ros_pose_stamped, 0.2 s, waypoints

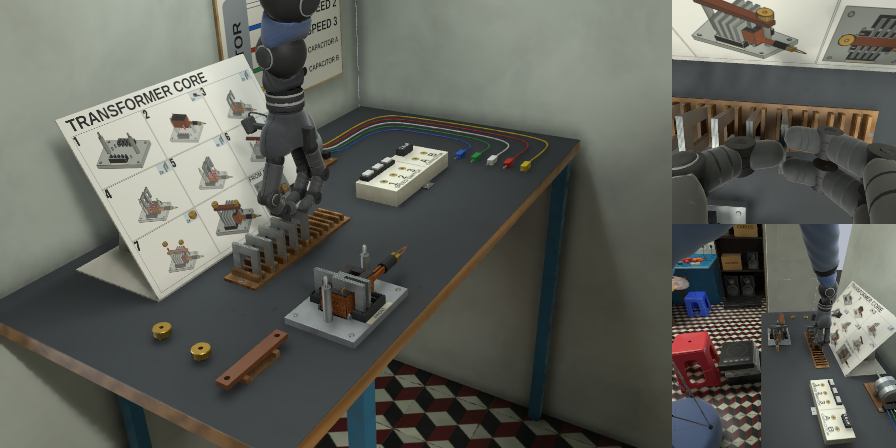R 504 -725 883, 0 0 -100, -84 -55 0, 0, tips 0 -12 159, 15 10 160, -15 10 160. Camera 833 262 1390, -34 -82 -46, -92 40 -5
pose: {position: {x: 0.5042, y: -0.7247, z: 0.8833}, orientation: {x: -0.879, y: 0.476, z: 0.000, w: 0.002}}
gripper: {position: 0.0000}
thumb: {thumb_x: 0.0000, thumb_y: -0.0117, thumb_z: 0.1587}
index: {index_x: 0.0152, index_y: 0.0098, index_z: 0.1599}
middle: {middle_x: -0.0152, middle_y: 0.0098, middle_z: 0.1601}

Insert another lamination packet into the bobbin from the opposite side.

pose: {position: {x: 0.5047, y: -0.7119, z: 0.9421}, orientation: {x: -0.879, y: 0.476, z: 0.000, w: 0.003}}
thumb: {thumb_x: 0.0000, thumb_y: -0.0057, thumb_z: 0.1557}
index: {index_x: 0.0152, index_y: 0.0067, index_z: 0.1585}
middle: {middle_x: -0.0152, middle_y: 0.0066, middle_z: 0.1587}
